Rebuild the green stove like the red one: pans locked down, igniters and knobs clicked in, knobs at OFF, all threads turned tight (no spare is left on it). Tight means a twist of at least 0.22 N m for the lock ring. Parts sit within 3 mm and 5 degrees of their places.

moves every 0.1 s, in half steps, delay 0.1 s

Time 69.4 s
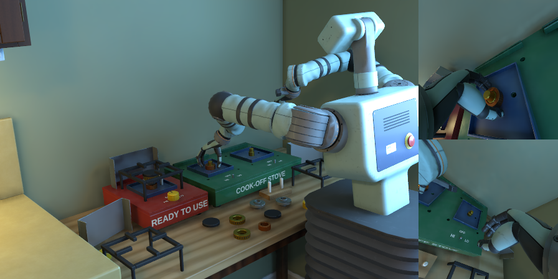C517 R563615692500600500466500594016t512525604i520554605m505553605e636564707 L495658692498600501594502466051t513493604i520429605m505429605e508583615

Lt500495500i500505500m500505500
Lt500496500i500505500m500505500
Lt500496500i500505500m500505500
Lt500496500i500505500m500505500
Lt500496500i500499500m501500500
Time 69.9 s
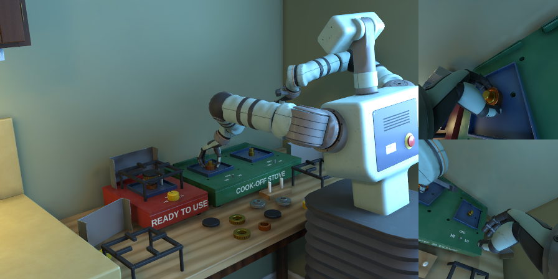C517 R563615692500600500466500594016t512525604i520554605m505553605e636564707 L494658692499600500594501466037t513486605i520436605m505436606e508584615

Lt500494499i499503500m500504499
Lt501480495i499510498m500510496
Lt503468489i498518496m499518494
Lt504465487i498519495m499519493
L499496497500502500500t504465486i497520494m500520492
L499496497500516500500
L502496497500530500500m500519493
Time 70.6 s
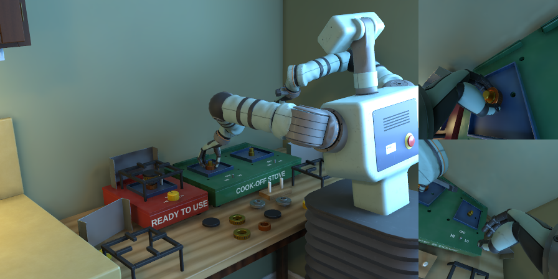C517 R563615692500600500466500594016t512525604i520554605m505553605e636564707 L494658692499600500594501465032t513483604i520438605m504438605e508584615

L502498497500536500500t504464485
L501498498500538500500
L501496498500538500500
L501496498502538501500
L501498498502538501500
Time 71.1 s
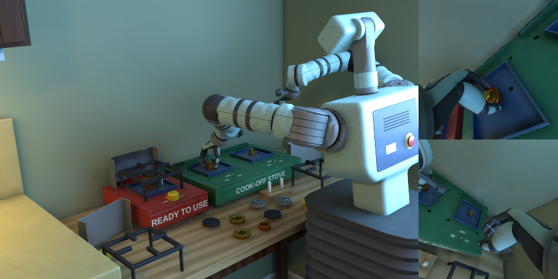C517 R563615692500600500466500594016t512525604i520554605m505553605e636564707 L494658692499600500578501437032t514483604i519438605m504439605e502584609

L501498498500538500500e488502482
L501496498500538500500t501464485
L501496498501536498500
L501496498501536498500
L501496498500538500500
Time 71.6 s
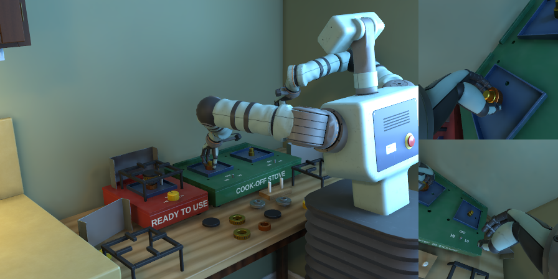C517 R563615692500600500466500594016t512525604i520554605m505553605e636564707 L494658692499600501550501413032t514483604i519438605m504439605e498584603

L501496498502538501500
L501496498502538501500
L501496498500538500500
L501496498500538500500t500464485
L501496498500538500500
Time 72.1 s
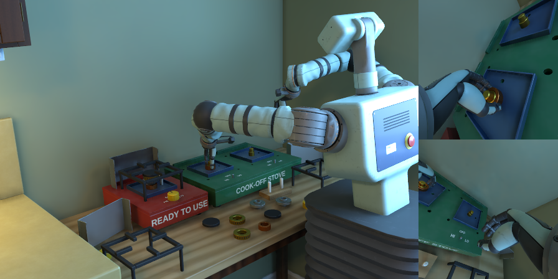C517 R563615692500600500466500594016t512525604i520554605m505553605e636564707 L494658692500600501516501401032t514483604i519438605m504439605e496587599

L503498499500538500500
L503498499500538500500
L503496499502536501500
L503496499502522501500
hold
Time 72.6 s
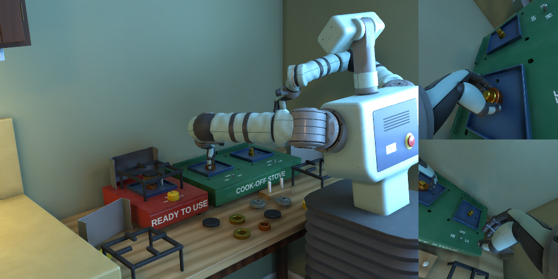C517 R563615692500600500466500594016t512525604i520554605m505553605e636564707 L494658692500600502481501402032t514483604i519438605m504439605e495596598

hold
hold
Lt499464485
hold
hold
Lt499469489i499516496m501515495
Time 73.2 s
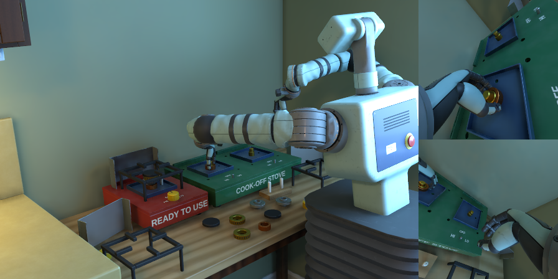C517 R563615692500600500466500594016t512525604i520554605m505553605e636564707 L494658692500600502478502402032t514483604i519438605m504439605e496597598

Lt499486497i500507499m501507498
Lt501500500i500499500m499500500
Lt500501500m499499500
Lt500501500i499498500m499498500
Lt500501500i499498500m500498500
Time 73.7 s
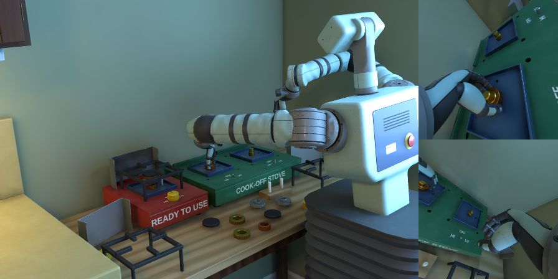C517 R563615692500600500466500594016t512525604i520554605m505553605e636564707 L494658692500600502478502402036t514486605i520437605m504438605e496597598

Lt500503500i500495500m500496500
Lt499510499i500490500m501490500
Lt499509499m501492500
Lt499505500i500496500
Lt499500500m501499500
hold
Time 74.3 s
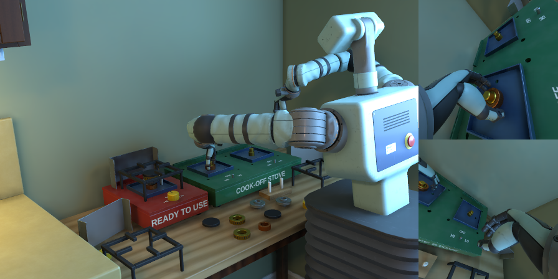C517 R563615692500600500466500594016t512525604i520554605m505553605e636564707 L494658692500600502478502403054t513494604i519428605m505428605e496597598

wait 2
L502498497500468500500
L502498497500436500500
L504494498500426500500
L504494498500424500500
L503496499500424500500
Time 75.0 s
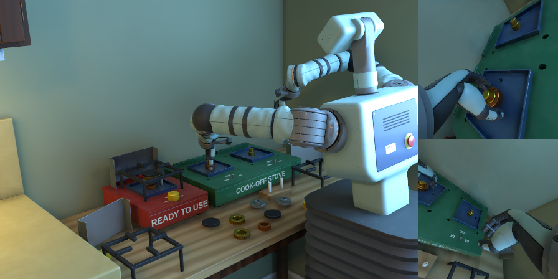C517 R563615692500600500466500594016t512525604i520554605m505553605e636564707 L494659692499600501516501401053t513494604i519428605m505428605e496587600

L502498501500424500500
L500496500500424500500e530492545
L501496498500422500500
L503496499500422500500
L504496498499430502500
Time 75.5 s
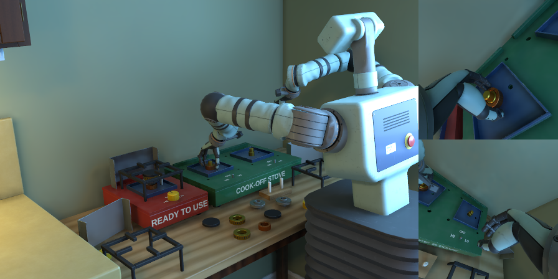C517 R563615692500600500466500594016t512525604i520554605m505553605e636564707 L494658692499600501577501436053t513494604i519428605m505428605e502582609

L504496498499456502500
L502498497
hold
hold
hold
